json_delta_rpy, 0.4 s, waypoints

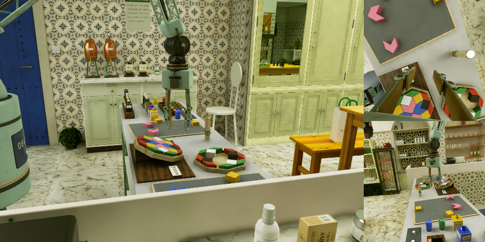R 731 149 843, 1 -1 -100, 88 -48 2, 64. Camera 449 -1046 1204, 23 93 -27, 97 -24 1

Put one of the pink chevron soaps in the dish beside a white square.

{"arm": {"position": {"x": -85.0, "y": 142.7, "z": -7.5}, "rotation": {"roll": 0.8, "pitch": 0.6, "yaw": 21.3}}}
